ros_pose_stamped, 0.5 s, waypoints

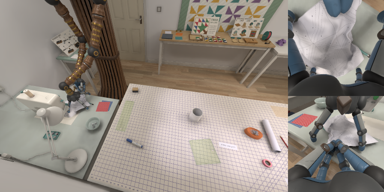R 521 -49 850, 78 48 -41, 13 -75 -64, 0, tips 0 -9 183, 12 -2 184, -2 8 183, -14 1 182. L 634 -3 812, -7 4 -100, -92 38 8, 195, tips 0 137 159, 138 0 162, 1 -137 163, -138 0 162. Base. Camera 1219 893 1811, -63 -17 -76, -23 97 -4
right_pose: {position: {x: 0.5210, y: -0.0494, z: 0.8499}, orientation: {x: -0.834, y: 0.097, z: -0.427, w: 0.336}}
right_gripper: {position: 0.0000}
right_thumb: {thumb_x: 0.0000, thumb_y: -0.0090, thumb_z: 0.1826}
right_index: {index_x: 0.0118, index_y: -0.0016, index_z: 0.1844}
right_middle: {middle_x: -0.0017, middle_y: 0.0081, middle_z: 0.1827}
right_ring: {ring_x: -0.0141, ring_y: 0.0012, ring_z: 0.1818}
left_pose: {position: {x: 0.6339, y: -0.0035, z: 0.8116}, orientation: {x: 0.554, y: -0.832, z: -0.034, w: 0.018}}
left_gripper: {position: 0.1954}
left_thumb: {thumb_x: 0.0000, thumb_y: 0.1366, thumb_z: 0.1586}
left_index: {index_x: 0.1379, index_y: 0.0000, index_z: 0.1617}
left_middle: {middle_x: 0.0008, middle_y: -0.1366, middle_z: 0.1630}
left_ring: {ring_x: -0.1381, ring_y: 0.0000, ring_z: 0.1619}
base: {forward: 0.0000, left: 0.0000, turn_left: 0.000}

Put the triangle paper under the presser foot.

right_pose: {position: {x: 0.5275, y: -0.0491, z: 0.8482}, orientation: {x: -0.833, y: 0.097, z: -0.428, w: 0.338}}
right_thumb: {thumb_x: 0.0000, thumb_y: 0.0062, thumb_z: 0.1745}
right_index: {index_x: -0.0113, index_y: 0.0001, index_z: 0.1732}
right_middle: {middle_x: 0.0000, middle_y: -0.0129, middle_z: 0.1717}
right_ring: {ring_x: 0.0052, ring_y: 0.0004, ring_z: 0.1706}
left_pose: {position: {x: 0.6242, y: 0.0216, z: 0.8535}, orientation: {x: 0.495, y: -0.868, z: -0.031, w: 0.021}}
left_thumb: {thumb_x: 0.0000, thumb_y: 0.1371, thumb_z: 0.1582}
left_index: {index_x: 0.1379, index_y: -0.0001, index_z: 0.1617}
left_middle: {middle_x: -0.0015, middle_y: -0.1411, middle_z: 0.1594}
left_ring: {ring_x: -0.1383, ring_y: 0.0000, ring_z: 0.1617}
base: {forward: 0.0006, left: 0.0000, turn_left: 0.000}
